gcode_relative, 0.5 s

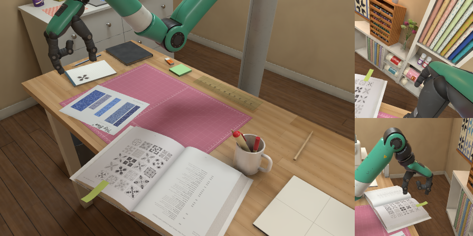R 764 -81 1180, -5 14 -99, 99 -13 -6, 52, tips 22 8 153, 22 107 155, 8 54 93. Camera 1096 665 1583, -55 -55 -63, -70 71 -1

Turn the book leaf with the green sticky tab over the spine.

G91 G1 X53.7 Y71.3 Z-58.9 A12.1 B6.4 C-13.4 S27.0
M100 (thumb) -0.1 12.9 0.0
M100 (index) 0.0 -10.6 0.0
